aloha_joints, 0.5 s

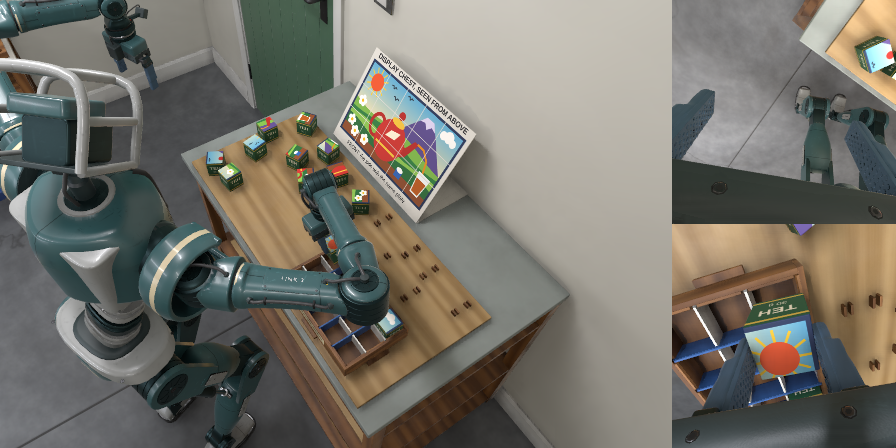R joints 100 66 -106 123 -98 87 -10, 386 -297 928, 6 -14 -99, 92 -38 11, 47. L joints -19 129 24 102 126 -83 24, 414 358 1104, 0 0 -100, 0 -100 0, 110. Torso joints 380. Base. Camera -204 -731 2011, 48 35 -81, 59 -81 0
[-0.338, 2.250, 0.415, 1.774, 2.193, -1.444, 0.421, 1.00, 1.743, 1.153, -1.846, 2.146, -1.706, 1.519, -0.180, 0.43, 0.380, 0.000, 0.000, 0.000]

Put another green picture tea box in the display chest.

[-0.338, 2.249, 0.415, 1.773, 2.194, -1.444, 0.421, 1.00, 1.729, 1.140, -1.851, 2.143, -1.719, 1.508, -0.203, 0.39, 0.380, 0.000, 0.000, 0.000]
